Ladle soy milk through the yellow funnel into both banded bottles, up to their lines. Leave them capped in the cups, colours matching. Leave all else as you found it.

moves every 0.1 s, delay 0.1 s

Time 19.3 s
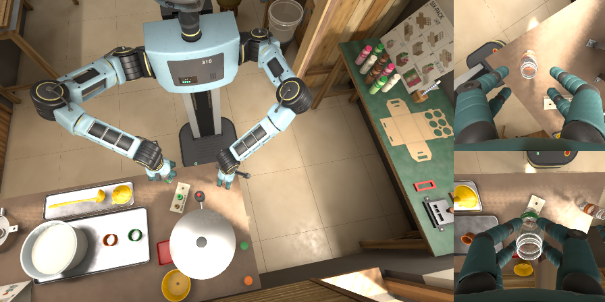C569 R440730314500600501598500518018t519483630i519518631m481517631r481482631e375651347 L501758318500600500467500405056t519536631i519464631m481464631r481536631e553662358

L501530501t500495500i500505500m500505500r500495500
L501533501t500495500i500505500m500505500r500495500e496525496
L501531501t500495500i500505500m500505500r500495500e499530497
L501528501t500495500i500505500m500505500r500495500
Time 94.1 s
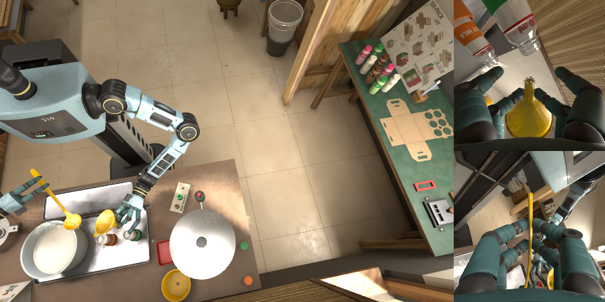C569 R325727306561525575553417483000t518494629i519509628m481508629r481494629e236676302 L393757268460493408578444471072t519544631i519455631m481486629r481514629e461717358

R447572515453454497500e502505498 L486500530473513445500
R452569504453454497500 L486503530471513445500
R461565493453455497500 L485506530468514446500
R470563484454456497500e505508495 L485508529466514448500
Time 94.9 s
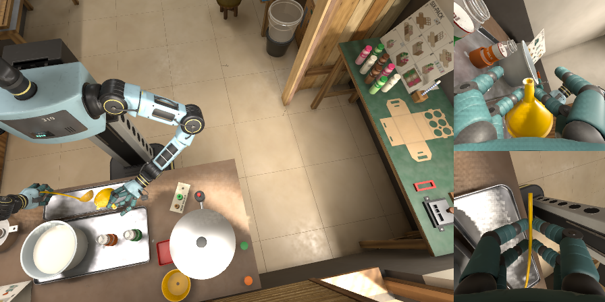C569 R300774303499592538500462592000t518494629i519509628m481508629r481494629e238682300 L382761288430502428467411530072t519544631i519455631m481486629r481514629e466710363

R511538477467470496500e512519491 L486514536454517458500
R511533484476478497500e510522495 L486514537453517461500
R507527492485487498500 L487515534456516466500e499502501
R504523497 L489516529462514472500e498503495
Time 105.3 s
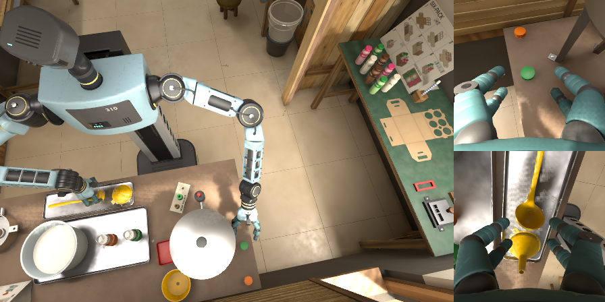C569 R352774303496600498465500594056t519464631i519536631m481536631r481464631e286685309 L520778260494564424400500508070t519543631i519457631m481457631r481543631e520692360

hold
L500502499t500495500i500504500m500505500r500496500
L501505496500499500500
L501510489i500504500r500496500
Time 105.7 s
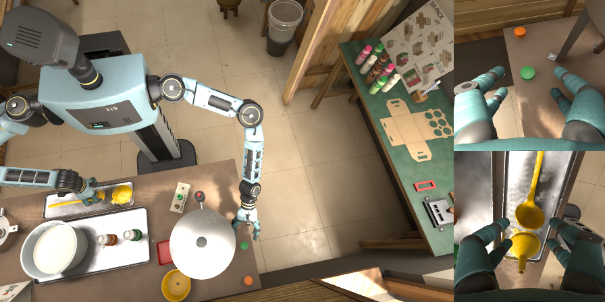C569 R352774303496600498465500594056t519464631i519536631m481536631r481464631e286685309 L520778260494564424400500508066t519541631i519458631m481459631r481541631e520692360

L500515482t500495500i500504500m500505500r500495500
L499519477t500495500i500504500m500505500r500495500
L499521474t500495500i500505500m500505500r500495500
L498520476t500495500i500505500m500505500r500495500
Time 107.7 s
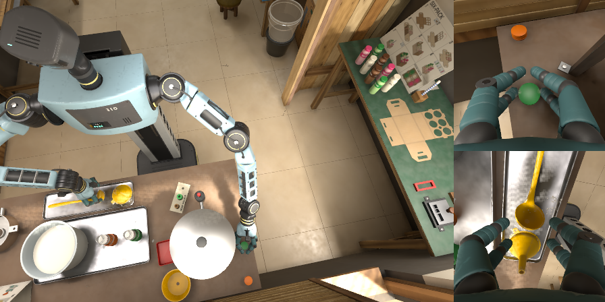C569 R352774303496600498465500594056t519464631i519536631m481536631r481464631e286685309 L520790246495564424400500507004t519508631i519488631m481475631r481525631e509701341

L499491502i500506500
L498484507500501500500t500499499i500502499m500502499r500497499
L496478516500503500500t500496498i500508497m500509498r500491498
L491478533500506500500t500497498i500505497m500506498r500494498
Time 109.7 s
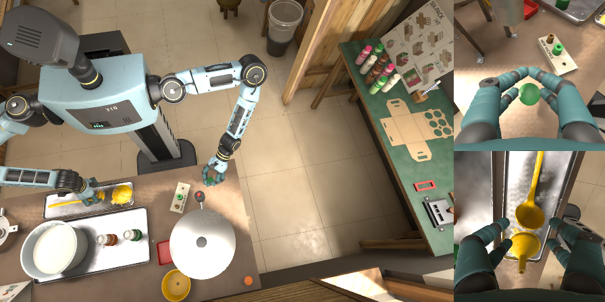C569 R352774303496600498465500594056t519464631i519536631m481536631r481464631e286685309 L477770316455565439420501560000t519505630i519492630m481476631r481524631e521673390

L438484499500512501500
Re500500501 L446487496500510501500e501519492
L455490492500508501500e501519487
L464492488500507500500e503515478
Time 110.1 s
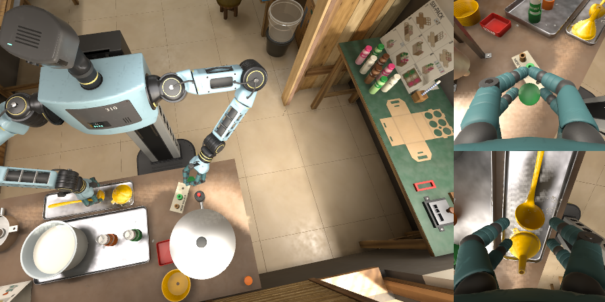C569 R352774303496600498465500594056t519464631i519536631m481536631r481464631e286685309 L457765315446564446429500570000t519505630i519492630m481476631r481524631e522676389

L471494486500506499500e504509469
L474495485500505499500e503507467
L472494481500505500500e502508464
L463492471500506500500e498516452
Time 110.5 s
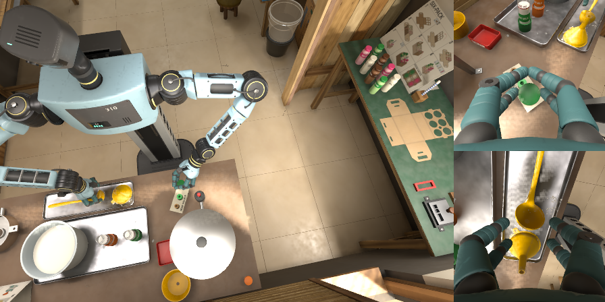C569 R352774303496600498465500594056t519464631i519536631m481536631r481464631e286685309 L447763310443565450434500575000t519505630i519492630m481476631r481524631e523681380

L452490460499508501500e493522439
L444489451499509501500e486526431
L441488448499509501500e478523427
L440487447500509500500r500495499e471513424
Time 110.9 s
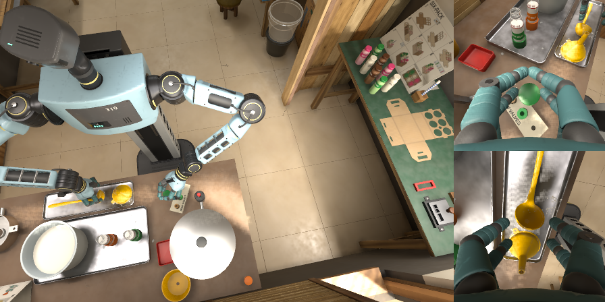C569 R352774303496600498465500594056t519464631i519536631m481536631r481464631e286685309 L431760297438565455441500581000t519505630i519492630m481476631r481524631e521687362

L440487447500509500500
L441487447500510500500
L441487447499510500500
L443487448499510500500
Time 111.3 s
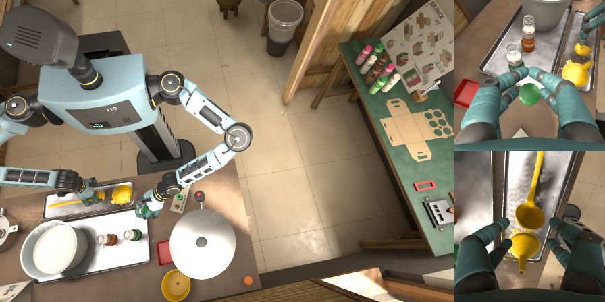C569 R352774303496600498465500594056t519464631i519536631m481536631r481464631e286685309 L411757279434565463450499587000t519505630i519492630m481476631r481524631e510689336

L445488449499509500500e436469441
L449488450499508499500e440484456
L453488454498507500500e450508472
L464490465499505500500
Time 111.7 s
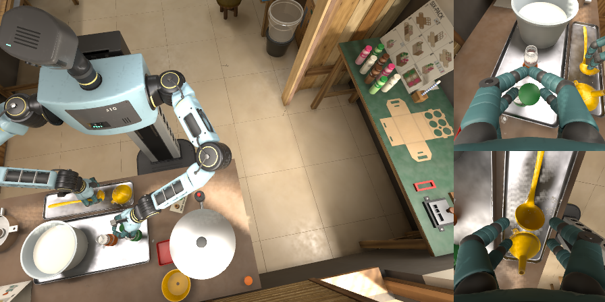C569 R351774303496600498465500594056t519464631i519536631m481536631r481464631e286685309 L392753262430565470460500592000t519505630i519492630m481476631r481524631e490681315

L477493478499503501500
L490496489
hold
hold
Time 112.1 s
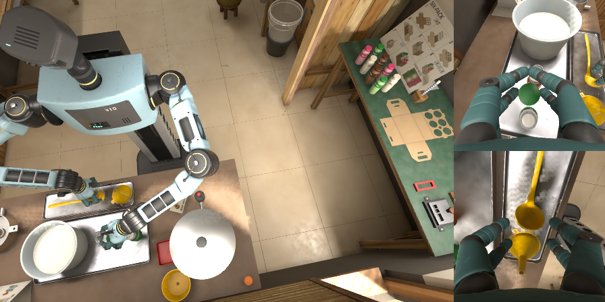C569 R352774303496600498465500594056t519464631i519536631m481536631r481464631e286685309 L384751254429565473464500593000t519505630i519492630m481476631r481524631e480685311

L501499500
hold
hold
hold
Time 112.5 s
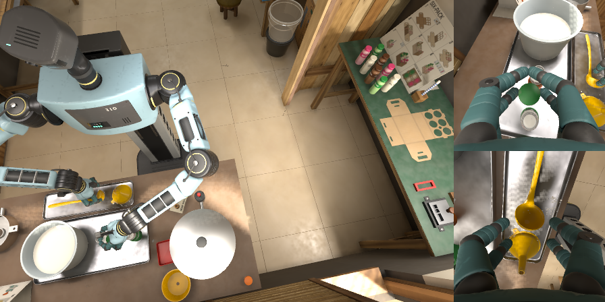C569 R352774303496600498465500594056t519464631i519536631m481536631r481464631e286685309 L384751254429565472464500593000t519505630i519492630m481476631r481524631e480686311

hold
L502499502
hold
hold
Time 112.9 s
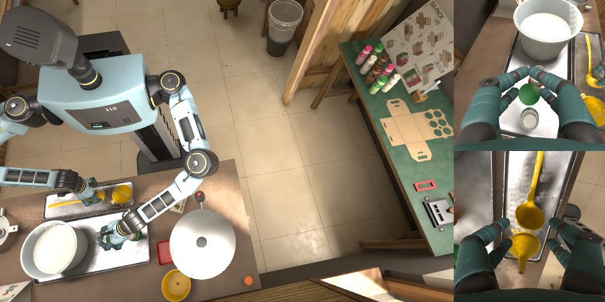C569 R352774303496600498465500594056t519464631i519536631m481536631r481464631e286685309 L384751254429565472464500593000t519505630i519492630m481476631r481524631e480686311

hold
hold
hold
hold
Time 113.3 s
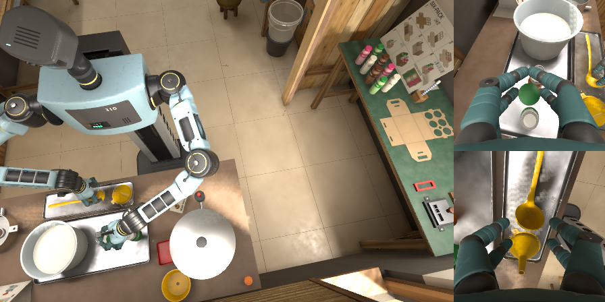C569 R352774303496600498465500594056t519464631i519536631m481536631r481464631e286685309 L384751254429565472464500593000t519505630i519492630m481476631r481524631e480685311

hold
hold
hold
hold
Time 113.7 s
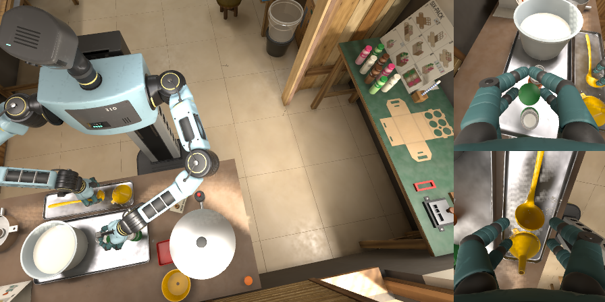C569 R352774303496600498465500594056t519464631i519536631m481536631r481464631e286685309 L384751254429565472464500593000t519505630i519492630m481476631r481524631e480686311

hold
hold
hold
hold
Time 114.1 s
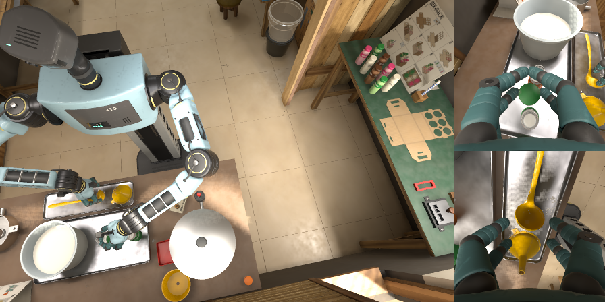C569 R352774303496600498465500594056t519464631i519536631m481536631r481464631e286685309 L384751254429565472464500593000t519505630i519492630m481476631r481524631e480686311

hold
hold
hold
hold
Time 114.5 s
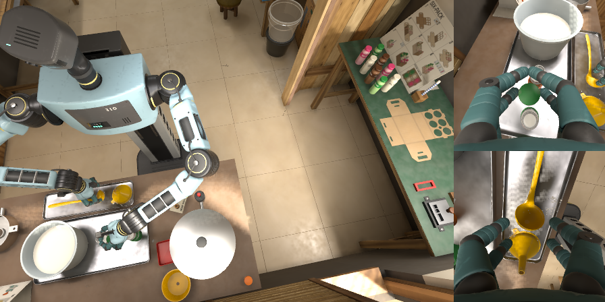C569 R352774303496600498465500594056t519464631i519536631m481536631r481464631e286685309 L384751254429565472464500593000t519505630i519492630m481476631r481524631e480686311

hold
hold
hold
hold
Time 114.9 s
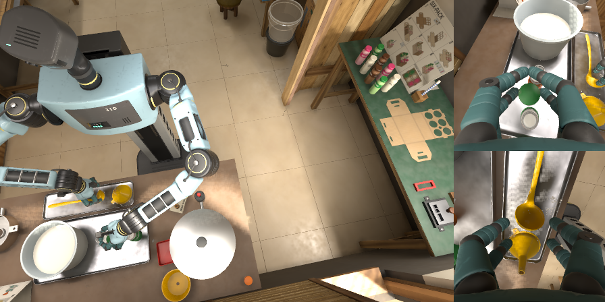C569 R352774303496600498465500594056t519464631i519536631m481536631r481464631e286685309 L384751254429565472464500593000t519505630i519492630m481476631r481524631e480686311

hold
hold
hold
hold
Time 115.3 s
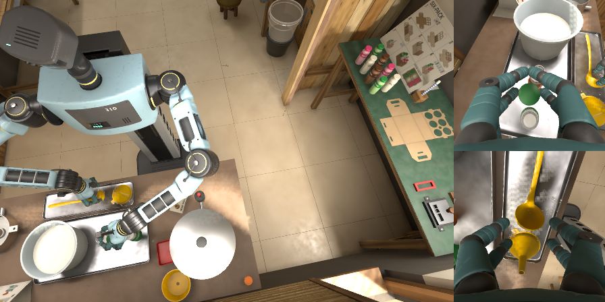C569 R352774303496600498465500594056t519464631i519536631m481536631r481464631e286685309 L384751254429565472464500593000t519505630i519492630m481476631r481524631e480686311

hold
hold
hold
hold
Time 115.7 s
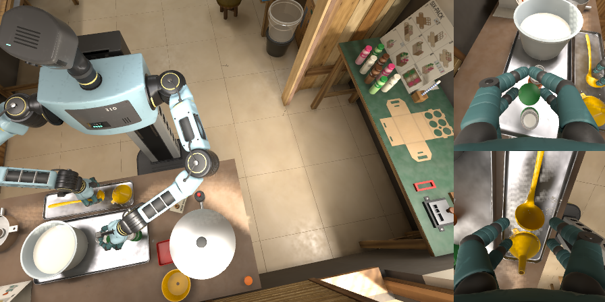C569 R352774303496600498465500594056t519464631i519536631m481536631r481464631e286685309 L384751254429565472464500593000t519505630i519492630m481476631r481524631e480686311

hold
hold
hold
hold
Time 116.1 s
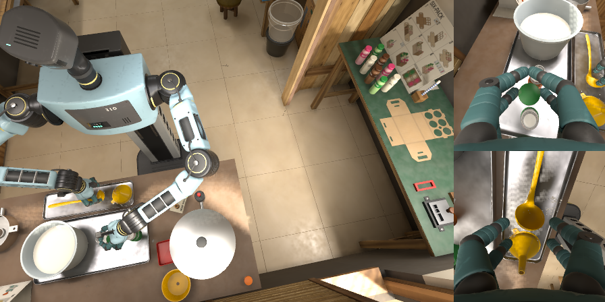C569 R352774303496600498465500594056t519464631i519536631m481536631r481464631e286685309 L384751254429565472464500593000t519505630i519492630m481476631r481524631e480686311

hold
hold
Lt500499499
hold
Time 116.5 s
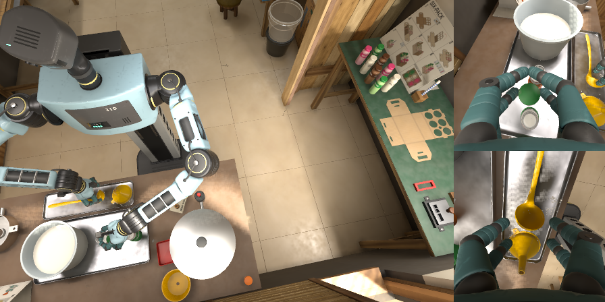C569 R352774303496600498465500594056t519464631i519536631m481536631r481464631e286685309 L384751254429565472464500593000t519505630i519492630m481476631r481524631e480686311

hold
hold
hold
hold
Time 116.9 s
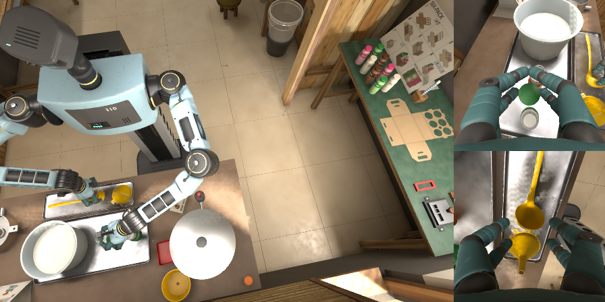C569 R352774303496600498465500594056t519464631i519536631m481536631r481464631e286685309 L384751254429565472464500593000t519506630i519492630m481476631r481524631e480686311

Lt500498500
hold
hold
L506501504498501499500t500498499
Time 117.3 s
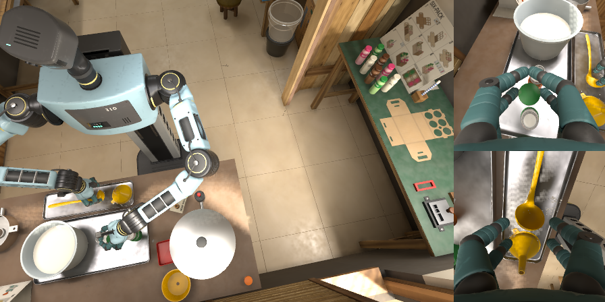C569 R352774303496600498465500594056t519464631i519536631m481536631r481464631e286685309 L384751254429565472464500593000t519505631i519492630m481476631r481524631e480686311

L514503510496501498500
L518505513493500497500
L517506514492500497500e511483503
L514508513492500497500e509492503
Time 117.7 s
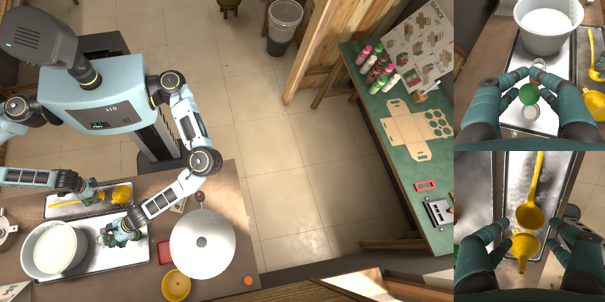C569 R352774303496600498465500594056t519464631i519536631m481536631r481464631e286685309 L388752256430565469464506593000t519505630i519492630m481476631r481524631e483683311

L511510512492500498500e511505506
L509510512492501498500e513517509
L509511511492501497500e515523512
L507510509492500497500e513528513
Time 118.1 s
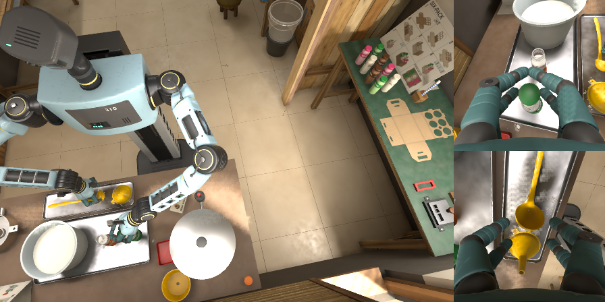C569 R351774303496600498465500594056t519464631i519536631m481536631r481464631e286685310 L392756260432564463465516592000t519505630i519492630m481476631r481524631e487683313

L504510506491500497500
L502507503493500498500
L502504499
L502501496
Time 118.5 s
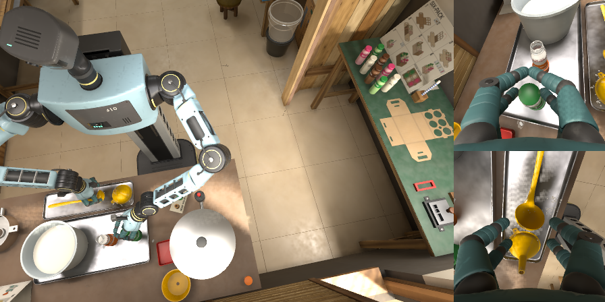C569 R352774303496600498465500594056t519464631i519536631m481536631r481464631e286685310 L394759261434563458466525591000t519505630i519492630m481476631r481524631e491692317

L503501495
L503501495
L502501497502500501500
L501502498506500502500
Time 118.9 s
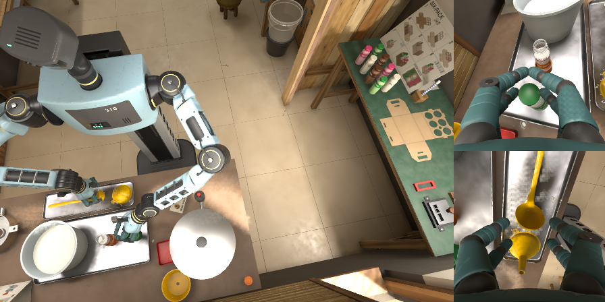C569 R352774303496600498465500594056t519464631i519536631m481536631r481464631e286685310 L394760259434562458466525591000t519505630i519492630m481476631r481524631e490692317

L500502500511500504500
Re500500500 L499503500514500505500e458437472
L503503497515499505500e441429472
L506502495513499504500
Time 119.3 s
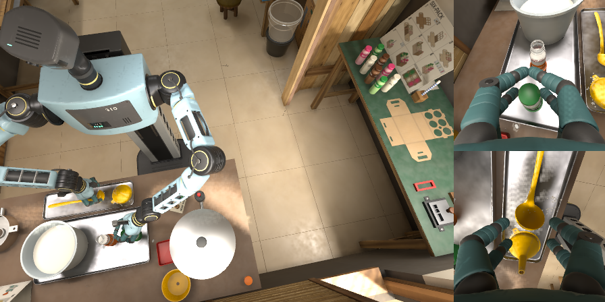C569 R352774303496600498465500594056t519464631i519536631m481536631r481464631e286686310 L393761260430563466466512593000t519505630i519492630m481476631r481524631e485682312

L506502496510499502500
L504501500506500501500
hold
hold
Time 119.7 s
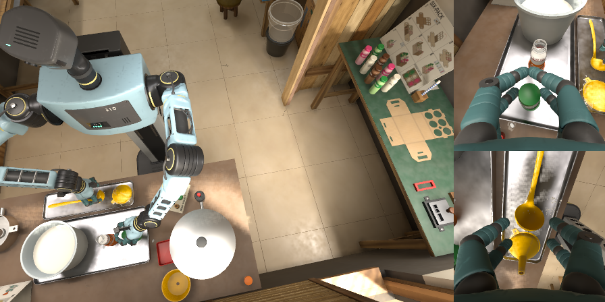C569 R351774303496600498465500594056t519464631i519536631m481536631r481464631e285686310 L395761258429564472464501593000t519505630i519492630m481476631r481524631e470666307

L501502502501500500500
hold
hold
hold
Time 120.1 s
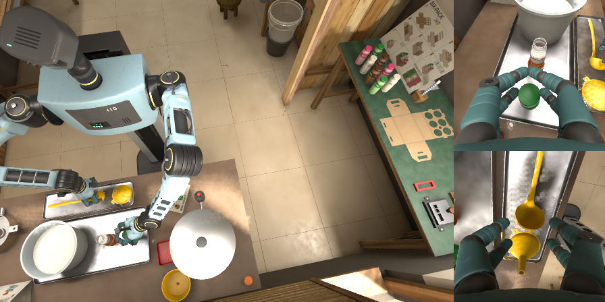C569 R352774303496600498465500594056t519464631i519536631m481536631r481464631e285686310 L395761258429565473464500593000t519505630i519492630m481476631r481524631e468666307

hold
hold
hold
hold
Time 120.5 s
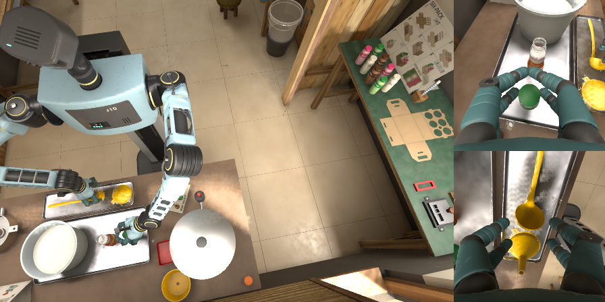C569 R352774303496600498465500594056t519464631i519536631m481536631r481464631e285686310 L395762258429565473464500593000t519505630i519492630m481477631r481524631e468666307

hold
hold
hold
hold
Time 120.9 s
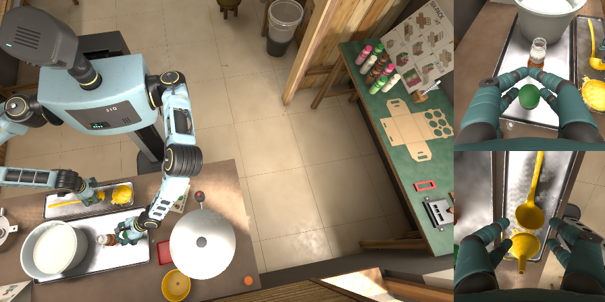C569 R351774303496600498465500594056t519464631i519536631m481536631r481464631e285686310 L395762258429565473464500593000t519505630i519492630m481477631r481524631e468666307

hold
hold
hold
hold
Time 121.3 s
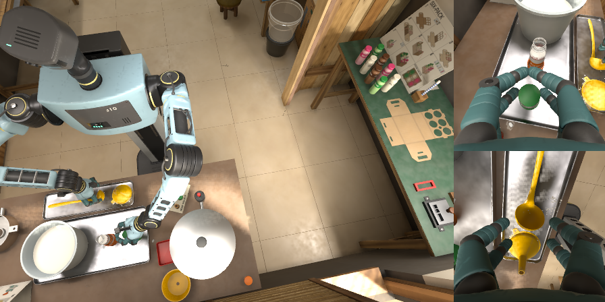C569 R352774303496600498465500594056t519464631i519536631m481536631r481464631e285686310 L395762258429565473464500593000t519505630i519492630m481477631r481524631e468666307

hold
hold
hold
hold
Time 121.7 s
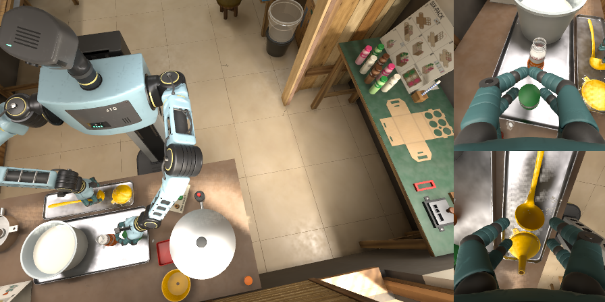C569 R352774303496600498465500594056t519464631i519536631m481536631r481464631e285686310 L395762258429565473464500593000t519505630i519492630m481477631r481524631e468666307

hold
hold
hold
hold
